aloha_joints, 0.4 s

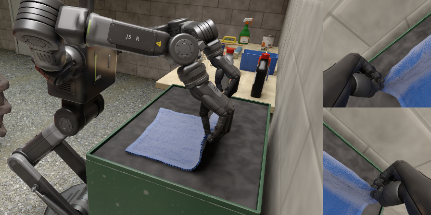R joints -32 134 33 89 107 -49 31, 569 -353 113, -3 0 -100, 100 -4 -3, 0, tips 14 38 124, 20 53 126, 3 51 125, -13 47 122, -28 49 109. L joints 111 3 -91 69 76 -77 59, 580 -77 113, -3 0 -100, -99 16 3, 0, tips 15 -40 125, 23 -50 126, 5 -51 126, -13 -47 122, -27 -49 109. Torso joints 258. Camera 581 -944 438, -22 88 -42, 96 27 7
[1.940, 0.059, -1.582, 1.199, 1.326, -1.345, 1.028, 0.00, 0.015, -0.040, 0.125, 0.023, -0.050, 0.126, 0.005, -0.051, 0.126, -0.013, -0.047, 0.122, -0.027, -0.049, 0.109, -0.565, 2.331, 0.570, 1.545, 1.861, -0.848, 0.548, 0.00, 0.014, 0.038, 0.124, 0.020, 0.053, 0.126, 0.003, 0.051, 0.125, -0.013, 0.047, 0.122, -0.028, 0.049, 0.109, 0.258]

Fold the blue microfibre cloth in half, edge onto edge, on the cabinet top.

[1.955, 0.086, -1.567, 1.281, 1.331, -1.380, 1.075, 0.00, 0.020, -0.077, 0.105, 0.018, -0.029, 0.114, 0.005, -0.038, 0.119, -0.012, -0.048, 0.122, -0.027, -0.049, 0.109, -0.506, 2.302, 0.550, 1.609, 1.845, -0.873, 0.570, 0.00, 0.020, 0.074, 0.106, 0.019, 0.032, 0.116, 0.005, 0.041, 0.120, -0.013, 0.047, 0.122, -0.028, 0.049, 0.109, 0.258]
